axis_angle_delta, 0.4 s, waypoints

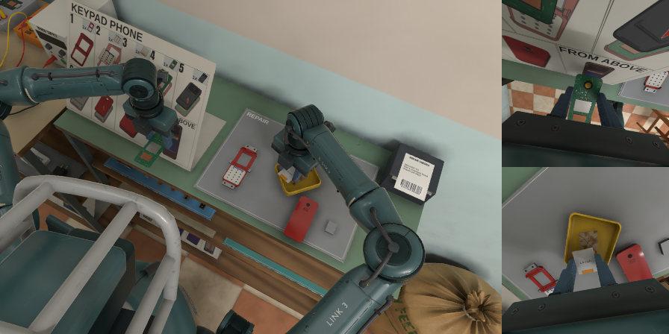R 525 -99 52, 1 0 -100, -31 -95 0, 35. L 419 215 104, 0 0 -100, 1 -100 0, 44. Base. Camera 81 -170 826, 46 18 -87, 46 -88 6

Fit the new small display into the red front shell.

right position: -1.5 9.4 0.0; rotation: -0.01 -0.01 1.00 13.4; gripper: 2.9
left position: 0.0 0.0 0.0; rotation: -0.07 0.29 -0.95 0.5; gripper: 3.5
base: 0.0 0.0 0.0
